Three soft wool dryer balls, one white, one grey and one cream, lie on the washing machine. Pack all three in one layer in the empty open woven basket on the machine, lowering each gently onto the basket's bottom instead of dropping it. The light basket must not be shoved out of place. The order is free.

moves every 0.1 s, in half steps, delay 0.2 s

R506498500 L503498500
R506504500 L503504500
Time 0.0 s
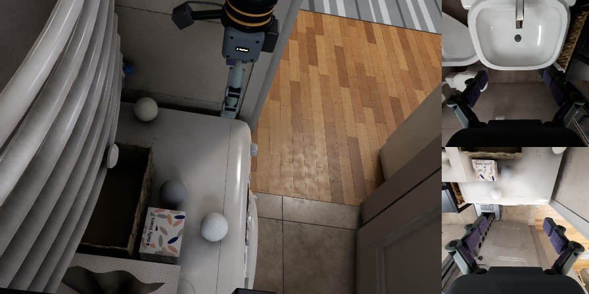C556 R518610350500600500509500600106e599553360 L480634086500600500510500600106e552597120

R506518500e499516498 L503518500e497520503
R506538500e500536500 L504536502e498538501
R504550502e500548500 L503548503e498550501
R504550502e500550500 L501550502e498550501
R504544502e499542498 L503544500e497548503
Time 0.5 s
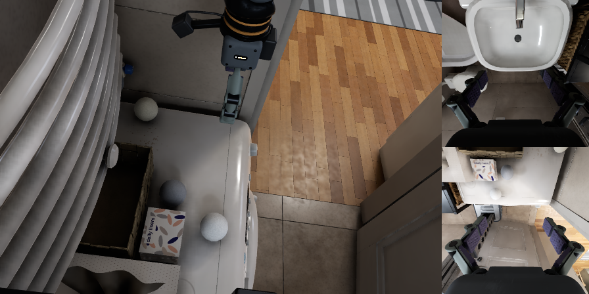C556 R518616350500600500509500600106e599559360 L480640086500600500509500600106e552602120

R506530500e500526497 L503530500e496538501
hold
hold
hold
L504498502
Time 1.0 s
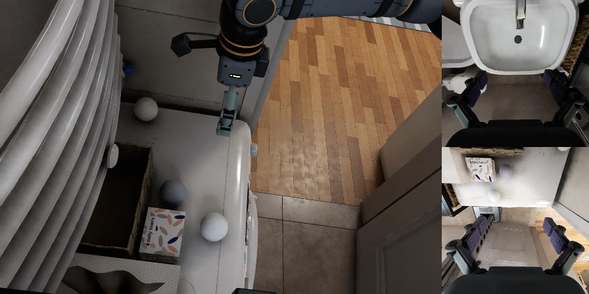C556 R518622350500600500509500600106e599566360 L480647086500600500509500600106e552609120

hold
hold
R504502502
R504516502503502500500
R504542502508504501500
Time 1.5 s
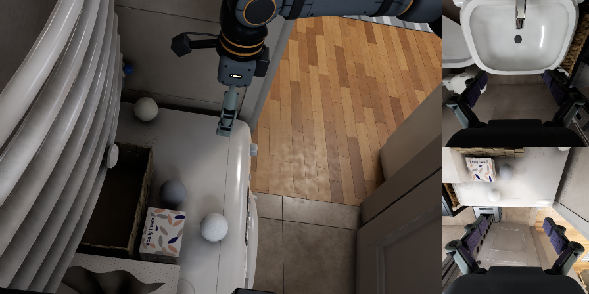C556 R518623350500600500509500600106e599565359 L480647086500600500509500600106e552609120

R504576499514506501500
R505606496518508503500
R508628488522508507500
R512638474522506513500
R517640456517506520500e512586505
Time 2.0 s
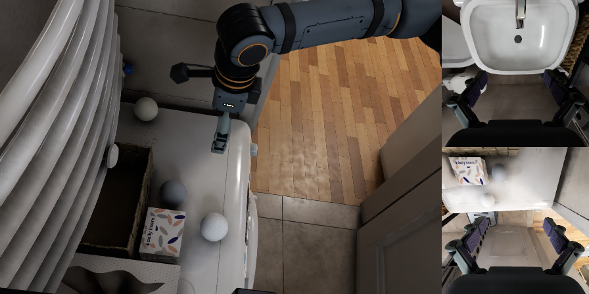C556 R518642349499599512514488598106e597572361 L480647086500600500509500600106e552609120

R524634439510504526500e523596501
R528618422504504531500e536596498
R533596413498504534500e539570493
R531574408489504533500
R528550414487502530500
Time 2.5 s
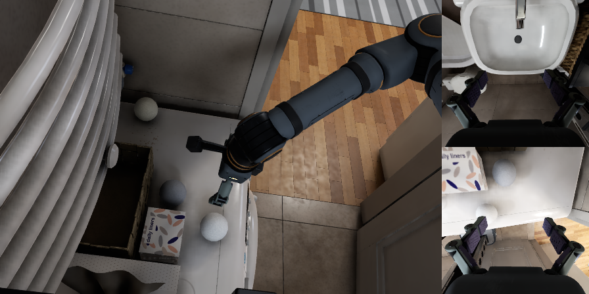C556 R523672335480596520522484596106e602591361 L480647086500600500509500600106e552609120

R523530426486502526500
R518516444487502519500e529528491
R513508467e522524491
R507502486495500504500e513516494
hold
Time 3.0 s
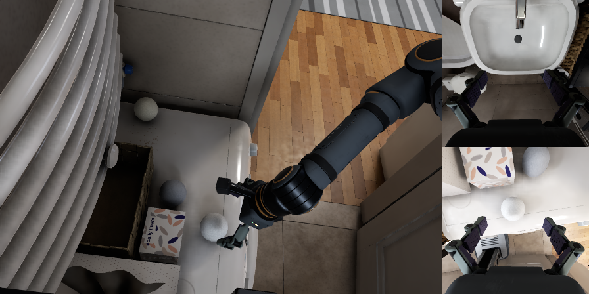C556 R528680319463592512526498597106e609599359 L480647086500600500509500600106e552609120

hold
hold
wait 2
R503500503500500500486
R497504508501500502500
R492514512
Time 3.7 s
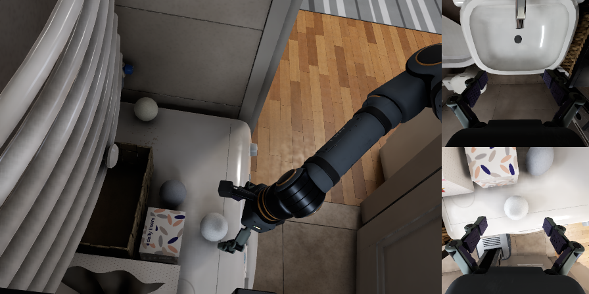C556 R528680318463592511525498597106e610600358 L480647086500600500509500600106e552609120

R489524515
R489532512
R488538508
R488540505
R489540502
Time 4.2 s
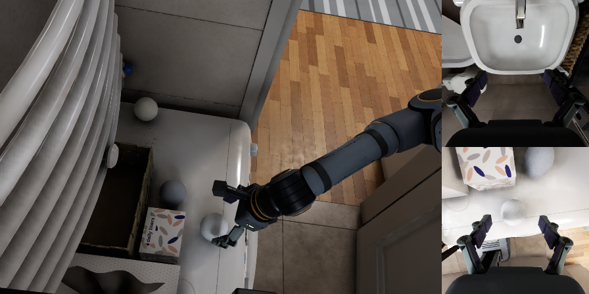C556 R525686321462592512525498597092e620622346 L480647086500600500509500600106e552609120

R489538502
R490532501498500501500
R493526501
R496514501
hold
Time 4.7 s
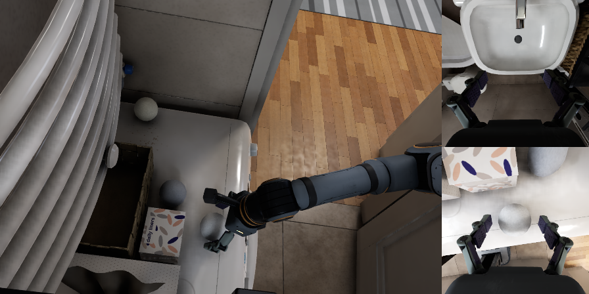C556 R522695321462592511525499597092e623636332 L480647086500600500509500600106e552609120

hold
R503500503500500500461
hold
hold
hold
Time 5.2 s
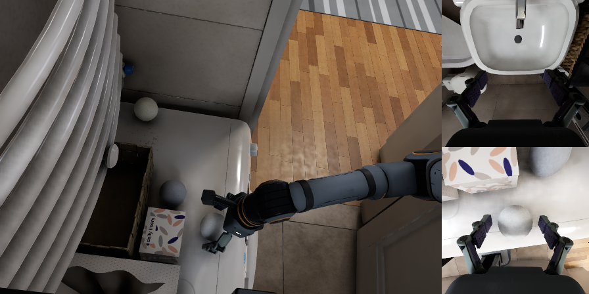C556 R521696321462592511525498597091e623637331 L480647086500600500509500600106e552609120

hold
R503498500
hold
hold
hold
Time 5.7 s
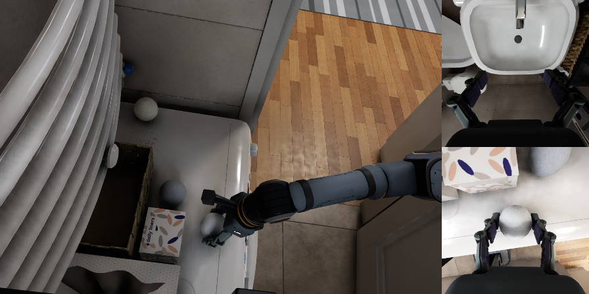C556 R522695321462592512525498597058e623637331 L480647086500600500509500600106e552609120

hold
hold
R496476501
R487450501498500501500
R472424501501498504500
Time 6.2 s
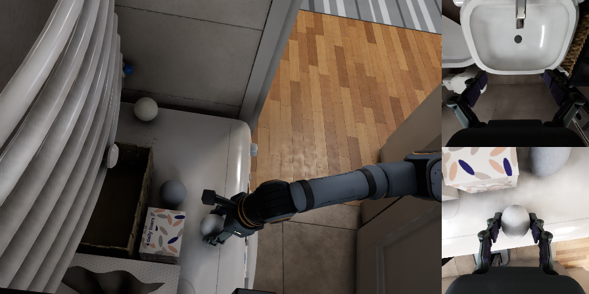C556 R521694321462592512525498597054e622637332 L480647086500600500509500600106e552609120

R456418499502496509500
R442418498502494511500
R432424498502494514500
R418430500502492517500
R405436501502492520500
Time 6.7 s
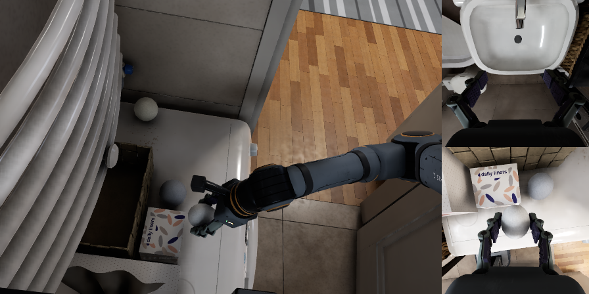C556 R510676320456589511522499597054e613634338 L480647086500600500509500600106e552609120

R398444502502490520500
R397452500500490518500
R402464501502492517500
R418476500502492514500
R449488500
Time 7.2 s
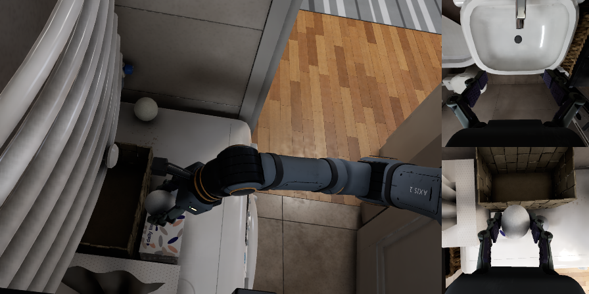C556 R487664320443582508515501599054e595645326 L480647086500600500509500600106e552609120

hold
hold
hold
hold
hold
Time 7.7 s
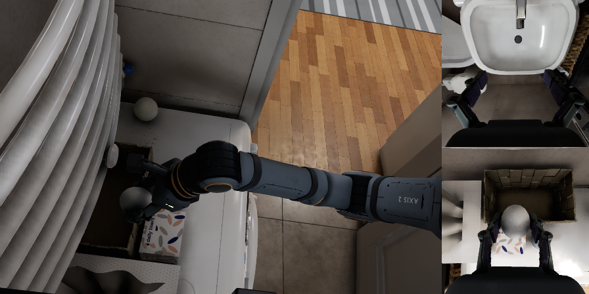C556 R480663320440580507513501599054e590647322 L480647086500600500509500600106e552609120

hold
R503498503
R504498505
hold
hold
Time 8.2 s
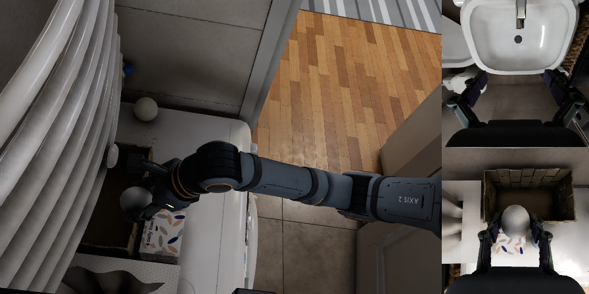C556 R480663320440580507513500599054e590647322 L480647086500600500509500600106e552609120

hold
R473502500501498507500
R445510498502496511500
R431530497502494511500
R436550497502494506500
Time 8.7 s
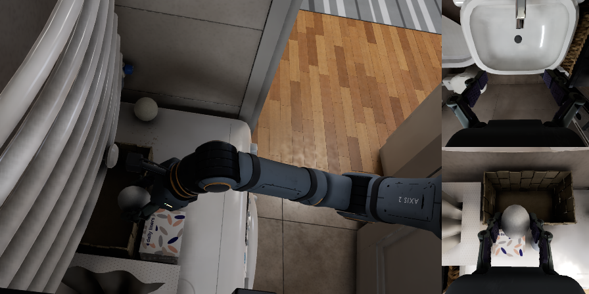C556 R475664320437578507512500599054e587648319 L481647086500600500509500600106e552609120

R450570501502492499500
R461580507501492492500
R467582508499492487500
R466578506499494487500
R463564503501496492500
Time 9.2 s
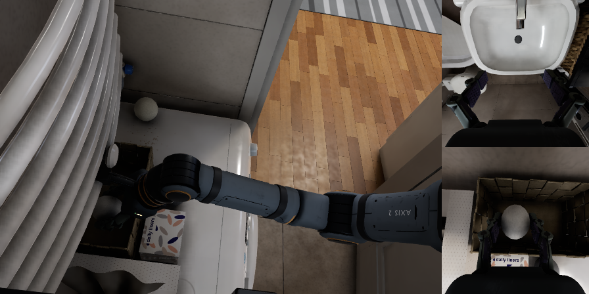C556 R463680321439579504505499600054e577649310 L480647086500600500509500600106e552609120

R464550502499496496500
R472536501
R480528502
R490524501
R496518501
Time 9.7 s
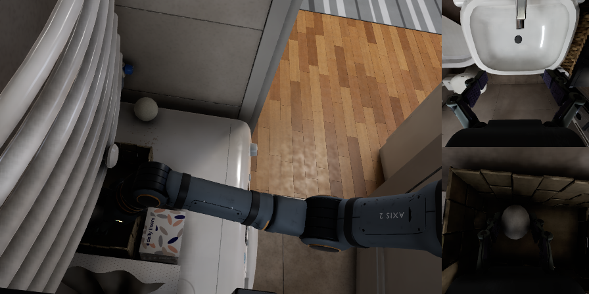C556 R455692321443582502502500600054e568647307 L480647086500600500509500600106e552609120

R500510500
hold
R504506502
hold
hold
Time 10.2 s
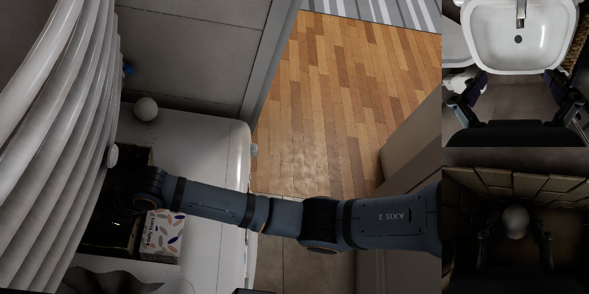C556 R454694321442582502503499600054e567647306 L480647086500600500509500600106e552609120

R501498502500500500500
hold
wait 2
R504498502500500500516
hold
hold
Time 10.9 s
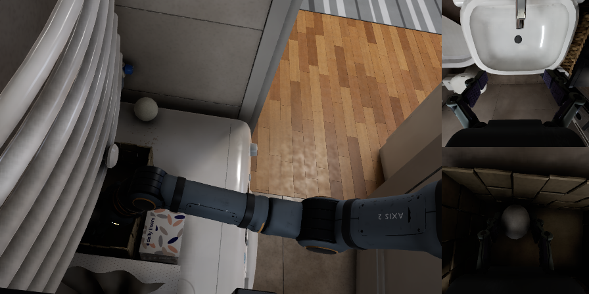C556 R453694321442582502503499600054e567647306 L480647086500600500509500600106e552609120

R501498502
hold
hold
hold
R507488502
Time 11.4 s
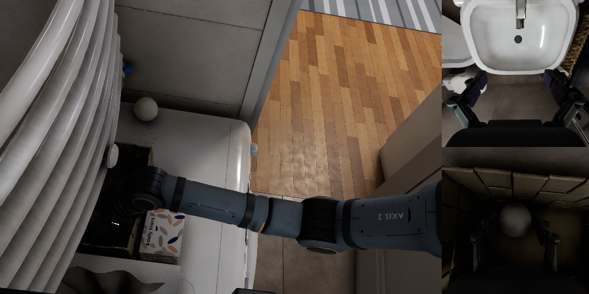C556 R453694321442582502503499600070e567647306 L480647086500600500509500600106e552609120

R511474501497502500500
R522458504497504500500
R531444508496506501500
R544438525495510504500
R552438544495516504500
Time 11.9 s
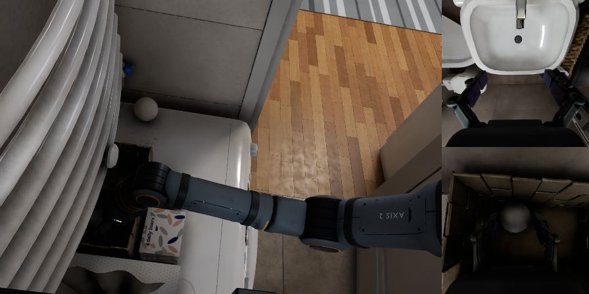C556 R457687321442582502505501600070e570648308 L480647086500600500509500600106e552609120

R555440569498522504500
R551444583500526506500
R544448592501528504500
R538450595503528503500
R529456594503528500500
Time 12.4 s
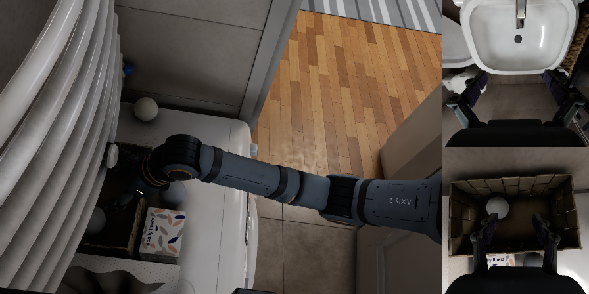C556 R468674336440579512522502598070e582645323 L480647086500600500509500600106e552609120

R524468591503528500500
R521480596502528499500
R520490605502530499522
R521500609500530497500
R520512605499528498500
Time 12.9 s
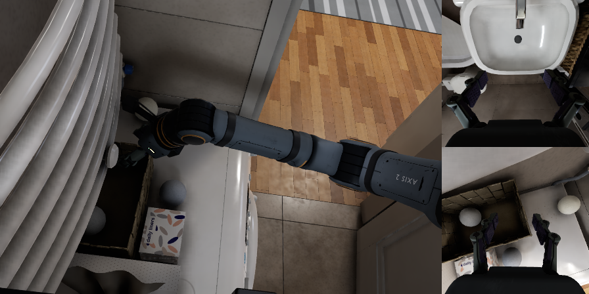C556 R473667359445579526544501590070e585636336 L480647086500600500509500600106e552609120

R521520596499526498500
R520528589500524497500
R520538589500524497500
R521546591500526497500
R521550585500524497500
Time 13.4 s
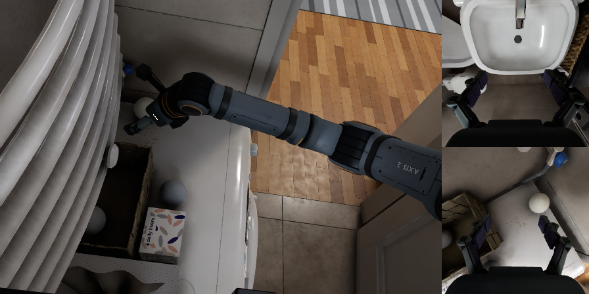C556 R477672382453581536562501579092e583632340 L480647086500600500509500600106e552609120

R519546574500520497500
R514532546502514499500
R507514520502506499500
R504502502
hold
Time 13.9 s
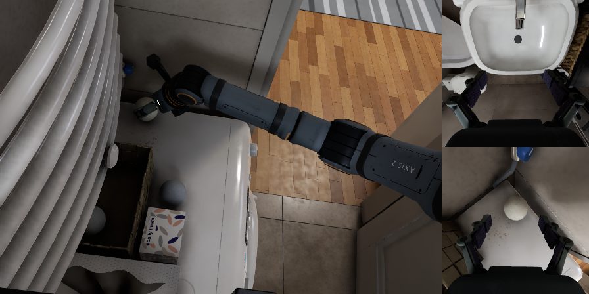C556 R481681396460582542572500569092e578631339 L480647086500600500509500600106e552609120

hold
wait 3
R502498499
hold
hold
hold
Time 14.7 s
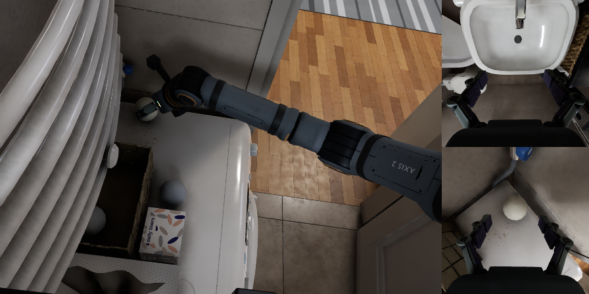C556 R481681396460582542572500569092e578631339 L480647086500600500509500600106e552609120

R494512511
R487526522500502500500
R480540528
R478544527
R480540523
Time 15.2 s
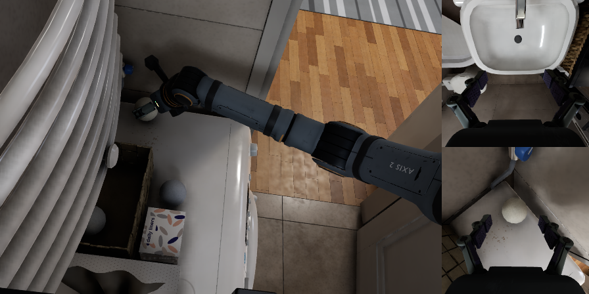C556 R479686399461582542573500569092e572631337 L480647086500600500509500600106e552609120

R486532518
R489524509
R494520505
R496514501
R497510500
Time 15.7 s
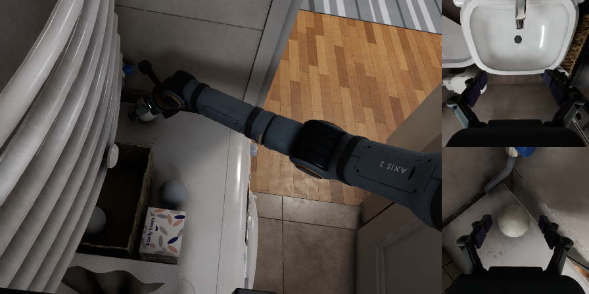C556 R474694403460582542572500569092e561626333 L480647086500600500509500600106e552609120

hold
hold
hold
R504498499500500500461
hold
hold
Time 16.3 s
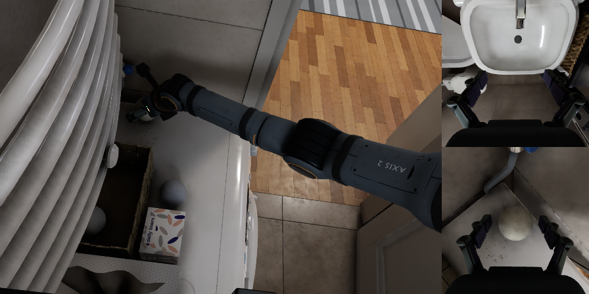C556 R474695403461582542573500569092e559625333 L480647086500600500509500600106e552609120

hold
hold
R503498500
hold
hold
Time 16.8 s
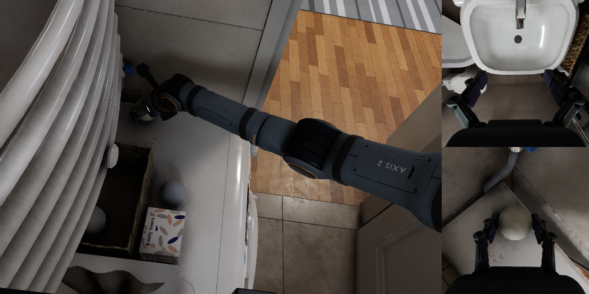C556 R474695403461582542573499569061e558625333 L480647086500600500509500600106e552609120

hold
hold
hold
R502482499
R500462494500498500500
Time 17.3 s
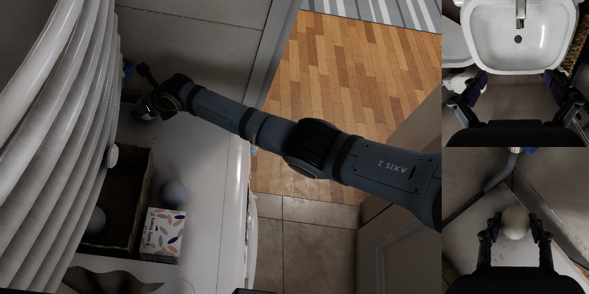C556 R474695403461582542573499569054e558624333 L480647086500600500509500600106e552609120

R498440483501494502500
R499430466501490502500
R499424445501486504500
R499422426501482504500
R500424409501478504500
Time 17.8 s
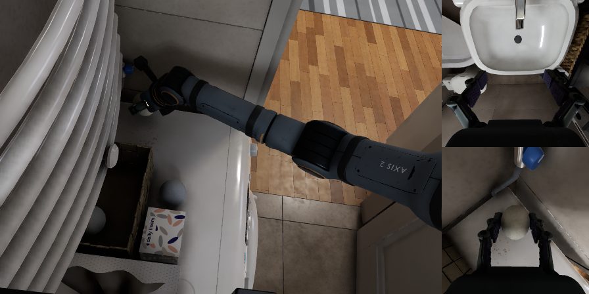C556 R473685399458581541570499572054e568630335 L480647086500600500509500600106e552609120

R501428401503474503500
R501436395501474504500
R501444395501474504500
R501456401500476503500
R501468414500478503500
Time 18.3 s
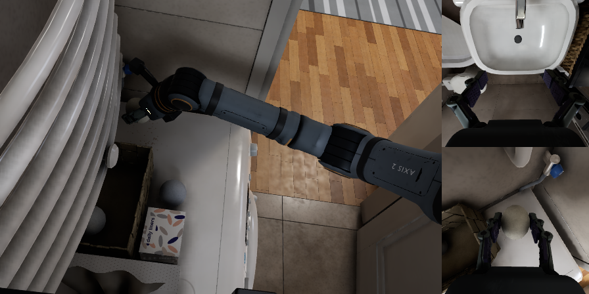C556 R473668377449579535556500583054e582633338 L480647086500600500509500600106e552609120

R501482446
R501492477498492501500
hold
hold
R503500500500500500500
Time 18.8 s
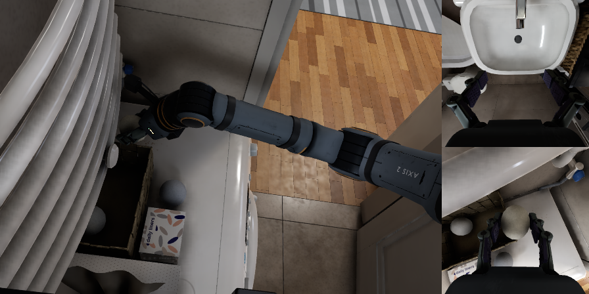C556 R473663363444578528545500589054e584634338 L480647086500600500509500600106e552609120

R503498500
R503498500
R502498496
R500498473500492503500
R498500446501484504500
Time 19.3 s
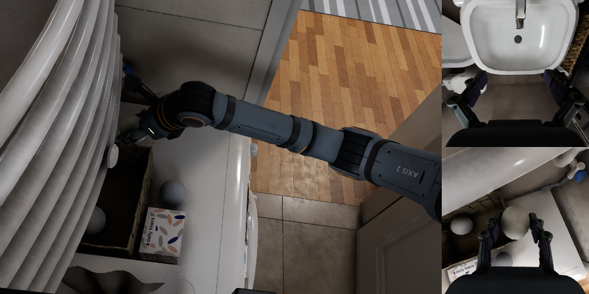C556 R473663363444578528545500589054e584634338 L480647086500600500509500600106e552609120

R495514427501478504500
R489532424500478503500
R482550434499480498500
R475560447499482496500
R471568464498484491500
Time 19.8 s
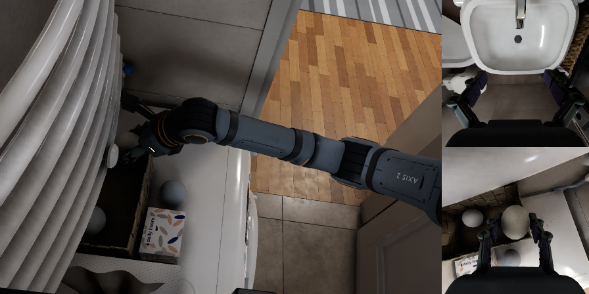C556 R471667350439576521533500595054e585640331 L480647086500600500509500600106e552609120

R473574478498486489500
R468570491498490489500
R464564502499492490500
R466548506499494493500
R471538507499496496500
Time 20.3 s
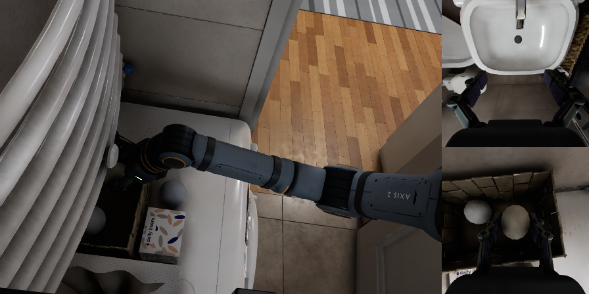C556 R463684343443581513522499598054e574644320 L480647086500600500509500600106e552609120

R478528506
R486524505
R493520504500500500500
R497516503
R501510502
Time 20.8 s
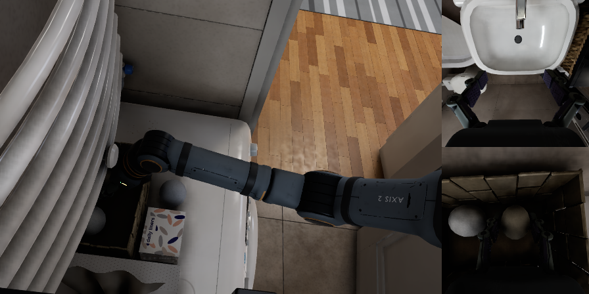C556 R457692344445583511519499598054e567642317 L480647086500600500509500600106e552609120

R503502503500500500500
hold
hold
R503500503500500500516
hold
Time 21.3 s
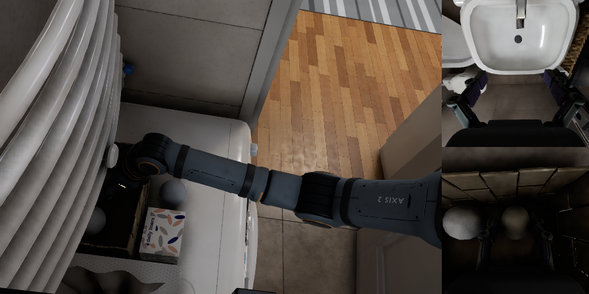C556 R456694344445583511519499598054e566642316 L480647086500600500509500600106e552609120

hold
R501498502
hold
hold
R503496500
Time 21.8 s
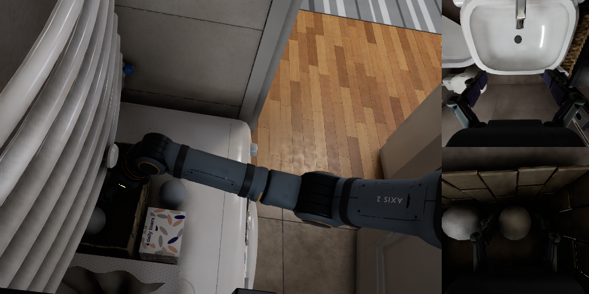C556 R456694344446583511519499598070e566642316 L480647086500600500509500600106e552609120

R504482502500498500500
R508466501501496502500
R516448497502492506500
R526438490502488509500
R535434491502482511500
R539436493499478514500
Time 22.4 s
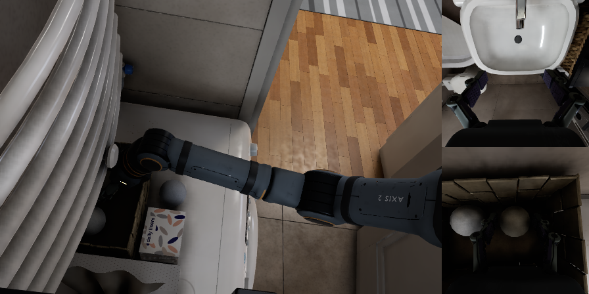C556 R458688343443582510515498599070e571643319 L480647086500600500509500600106e552609120

R538442498496474514500
R535450504495472512500
R530456513494472511500
R527460519494472511500
R527464524494472511500
